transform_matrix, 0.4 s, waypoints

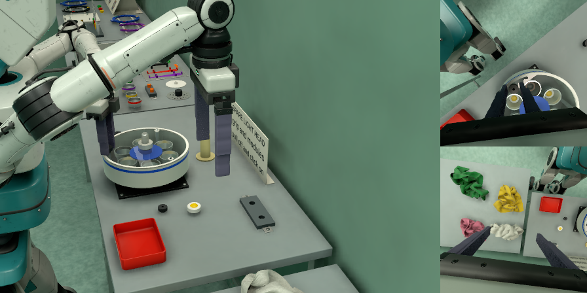R 462 -423 403, 0 0 -100, 0 100 0, 128. L 302 182 121, 0 0 -100, 46 89 0, 35. Camera 246 -1251 866, 24 85 -47, 96 -27 0
right matrix: -1.000 0.001 0.001 0.462 0.001 1.000 0.001 -0.423 -0.001 0.001 -1.000 0.403; gripper: 0.128
left matrix: -0.887 0.462 0.003 0.302 0.462 0.887 0.001 0.182 -0.003 0.002 -1.000 0.121; gripper: 0.035

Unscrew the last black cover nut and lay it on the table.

right matrix: -1.000 0.001 0.001 0.462 0.001 1.000 0.001 -0.423 -0.001 0.001 -1.000 0.404
left matrix: -0.532 0.847 0.002 0.302 0.847 0.532 -0.002 0.182 -0.003 0.001 -1.000 0.121; gripper: 0.018
